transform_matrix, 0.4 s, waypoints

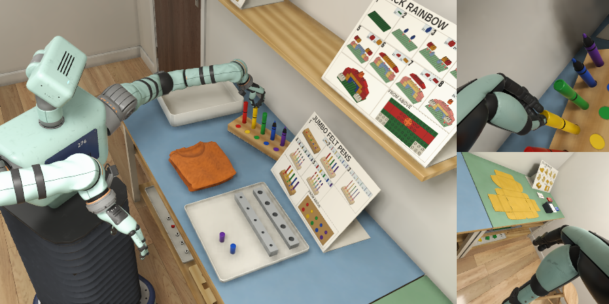R 478 -144 1187, 0 0 -100, 100 0 0, 81, tips 13 -10 103, 18 89 104, 3 90 105. L 251 783 941, 0 0 -100, -56 -83 0, 3, tips 13 -31 104, 17 -47 105, 3 -48 105. Base. Camera 1005 -553 2064, -41 62 -67, 81 58 5
right matrix: 0.001 1.000 0.000 0.478 1.000 -0.001 0.001 -0.144 0.001 0.000 -1.000 1.187; gripper: 0.081; thumb: 0.013 -0.010 0.103; index: 0.018 0.089 0.104; middle: 0.003 0.090 0.105
left matrix: 0.831 -0.556 0.000 0.251 -0.556 -0.831 0.003 0.783 -0.001 -0.002 -1.000 0.941; gripper: 0.003; thumb: 0.013 -0.031 0.104; index: 0.017 -0.047 0.105; middle: 0.003 -0.048 0.105
base: 0.000 0.000 0.000

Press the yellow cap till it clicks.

right matrix: 0.001 1.000 0.001 0.478 1.000 -0.001 0.001 -0.145 0.001 0.001 -1.000 1.187
left matrix: 0.831 -0.557 0.000 0.251 -0.557 -0.831 0.002 0.782 -0.001 -0.002 -1.000 0.930; gripper: 0.005; thumb: 0.013 -0.030 0.104; index: 0.018 -0.048 0.106; middle: 0.003 -0.048 0.106
